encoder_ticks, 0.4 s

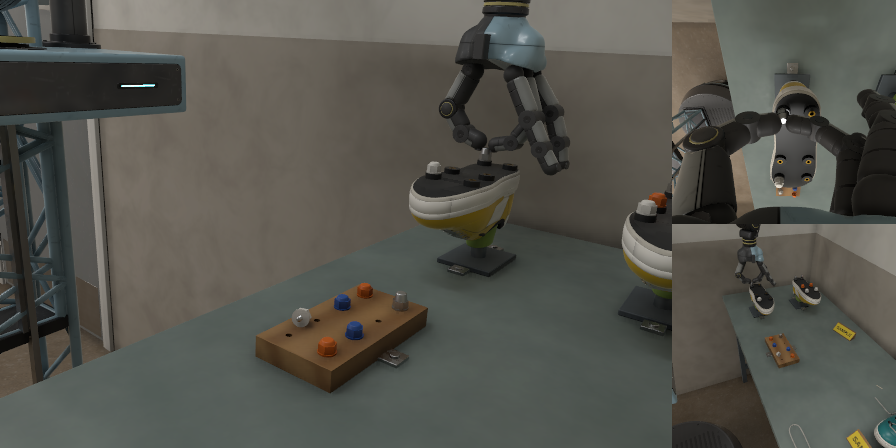R joints -51 36 -13 103 12 42 38, 559 440 960, 0 1 -100, 99 -11 0, 4, tips 0 -15 159, 30 95 176, 0 12 161, -30 103 173. Torso joints 526. Camera 819 -349 1083, -52 80 -30, 83 55 6
1468,2454,1900,3218,2185,2531,2477,4,0,-15,159,30,95,176,0,12,161,-30,103,173,526

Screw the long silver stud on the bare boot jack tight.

1367,2474,1764,3219,2297,2551,2904,0,0,-1,150,30,95,176,0,-11,146,-30,108,170,525
